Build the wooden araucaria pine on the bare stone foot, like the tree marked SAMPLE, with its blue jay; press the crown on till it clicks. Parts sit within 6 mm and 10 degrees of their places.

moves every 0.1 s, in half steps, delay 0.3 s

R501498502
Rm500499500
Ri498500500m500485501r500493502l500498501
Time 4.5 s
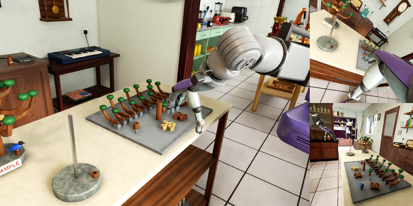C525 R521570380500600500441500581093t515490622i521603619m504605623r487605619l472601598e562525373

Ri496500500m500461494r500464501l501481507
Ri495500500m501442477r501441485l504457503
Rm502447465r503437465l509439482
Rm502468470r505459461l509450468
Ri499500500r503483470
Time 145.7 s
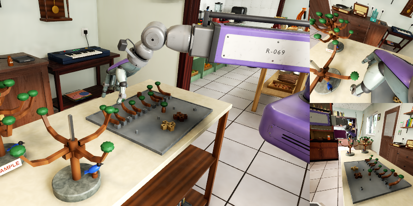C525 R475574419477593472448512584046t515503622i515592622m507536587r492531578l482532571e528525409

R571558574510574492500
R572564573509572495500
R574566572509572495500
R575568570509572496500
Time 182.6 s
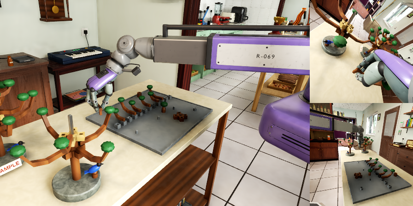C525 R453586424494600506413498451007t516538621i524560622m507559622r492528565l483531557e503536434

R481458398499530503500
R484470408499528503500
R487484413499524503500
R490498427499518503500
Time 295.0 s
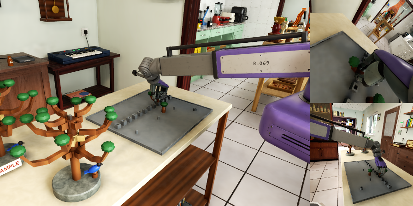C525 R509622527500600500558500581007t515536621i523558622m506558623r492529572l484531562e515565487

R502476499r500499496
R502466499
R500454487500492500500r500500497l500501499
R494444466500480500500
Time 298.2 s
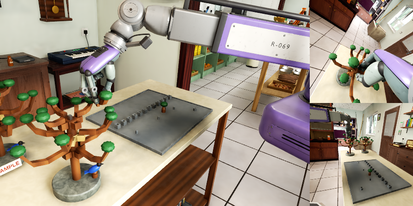C525 R462562383500600500429500430007t515536622i523558622m507558622r492529564l483531557e506514404

R477522483498484501500
R491512493t501516493i500494498r499500498
hold
hold
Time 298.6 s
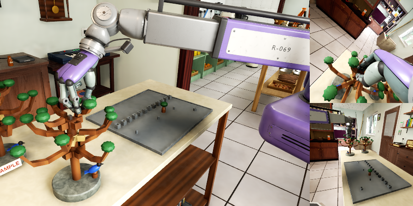C525 R455566377500600500441500419007t515536622i523558622m507558622r492529564l483531557e494518402

hold
hold
hold
R501498502
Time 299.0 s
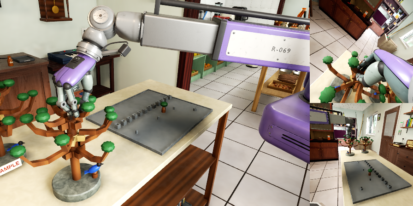C525 R455567377500600499442499419007t514536621i524558622m507559623r492529564l483531556e493518402

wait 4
R501502502502506499500
R501506502502510499500
R503508501502510499500
R503510501
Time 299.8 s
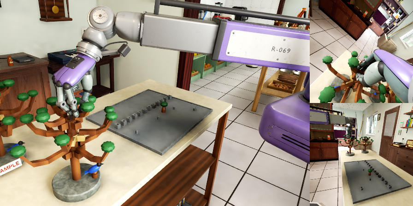C525 R454567377500600499441499419007t514536621i524558622m507559623r492529564l483531556e493518402

R503510501
R503510501
R502508499
R502508499
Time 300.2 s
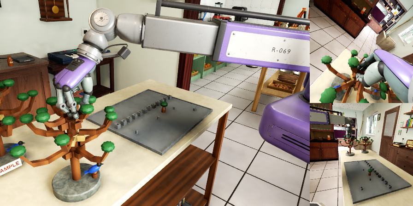C525 R454569378501600500437501422007t514536621i524558622m507559623r492529564l483531556e494520401

R500508500
R501508502
R501508502t503516494m498492497
R503508501
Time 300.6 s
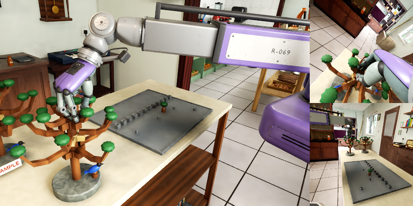C525 R454571378501600500437501422007t514536621i524558622m507559623r492529564l483531556e494521401

hold
hold
hold
Rt502512496i499495499m500494498r500500499
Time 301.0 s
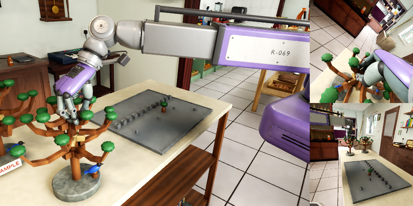C525 R454573378501600500437501422007t515536622i524558622m505559623r492529564l483531556e494523401

Rt501504499i500498500m500498500
Rt500499500i500501500m500501500r499500500
Rr499500500
Ri500501500m500501499r500500499
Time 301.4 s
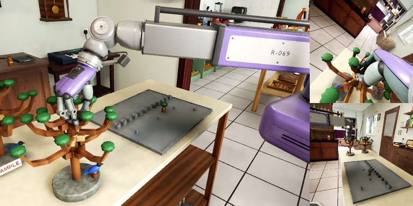C525 R454573378501600500437501422008t514535622i524558622m505559623r492529564l483531556e494523401

Rt500500499i500501500m500501499r500500499
Rt500497500i500503501m500503500
Rt500495500i500506501m500505500r500500503l500499504
Rr500499505l500500504
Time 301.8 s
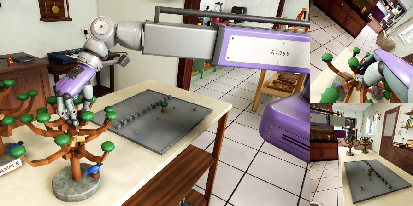C525 R454573378501600500437501422011t514534622i524559622m505561623r492529565l483531557e494523401

Rt501498500m501502500r500502509l500501507
Ri500501500r500502507l500500507
R501494502r500501504l500501508
R501490502r499502505l500501507
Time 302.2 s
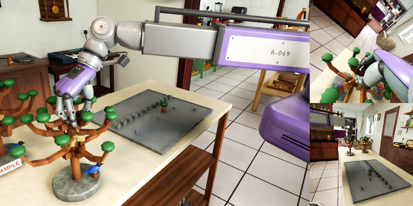C525 R454573378501600500437501422021t514529622i524565623m506565623r492528570l482531561e494523401

R503480501r500501503l500501502
R503470503r500501502l500501502
R506450515500502500500r500500501l500501502
R510434533t500498500i500502500m500502500
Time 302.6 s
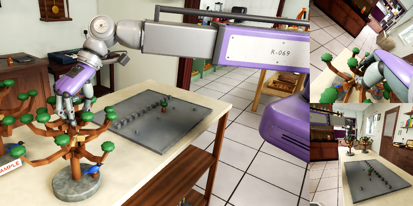C525 R454570378501600500437501422020t515530622i524565623m506565623r491531577l482532568e494522401

R522430554501502502500t500495500i500505500m500506500
R536438568t500491500i500509500m500509500
R548456582501502504500t500489500i500511500m500511500
R554476591
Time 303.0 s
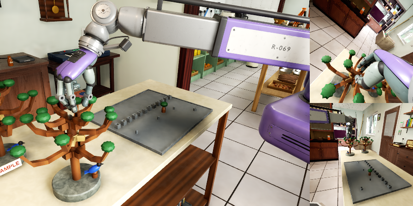C525 R456560383500600500436500423024t515528622i524567623m506567623r491531578l482533570e496513405

R557496600501500502500
R560512608501498502500
R560528614
R562540618503498501500
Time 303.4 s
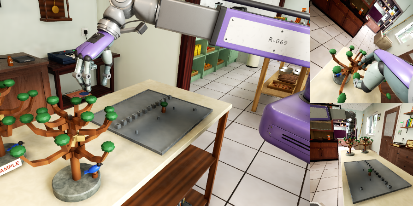C525 R465555400498600501436499423044t515518622i524577623m506577623r491531578l482533570e506508419

R562550620503498501500
R565556621
R564560623503498501500
R564564623
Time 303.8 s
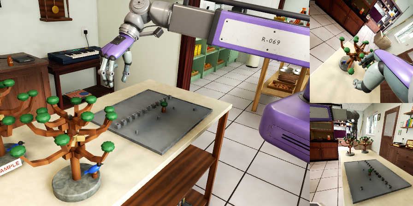C525 R478563425496600501437498422046t515517622i524578623m506578623r491531578l482533570e517514437

R564566623502498499500
R564566623501498497500
R561566622501496497500
R561568622501496497500
